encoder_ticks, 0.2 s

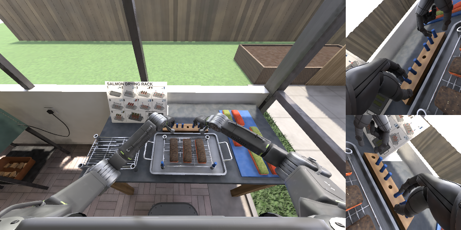R joints 39 42 -59 95 37 -47 27, 554 -158 103, 6 4 -100, 91 41 7, 26, tips 12 20 104, 20 58 105, 6 59 105, -8 34 56, -18 33 50. L joints 29 12 -42 88 18 -63 17, 556 14 102, 5 -4 -100, -90 44 -6, 26, tips 13 -20 105, 20 -59 105, 6 -59 106, -9 -34 55, -18 -33 50. Torso joints 873. Base. Head 0 49. Camera 132 -1 701, 66 0 -75, 0 -100 0
2487,2531,1379,3134,2469,1508,2352,26,12,20,104,20,58,105,6,59,105,-8,34,56,-18,33,50,2379,2188,1568,3051,2249,1334,2242,26,13,-20,105,20,-59,105,6,-59,106,-9,-34,55,-18,-33,50,873,0,0,2048,2048,2602

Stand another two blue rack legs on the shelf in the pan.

2534,2430,1376,2979,2443,1520,2361,26,12,20,104,20,58,105,6,59,105,-8,34,55,-18,33,50,2458,2130,1553,2876,2223,1407,2281,26,13,-20,105,20,-59,106,6,-59,106,-9,-33,55,-18,-33,49,874,0,0,2048,2048,2602
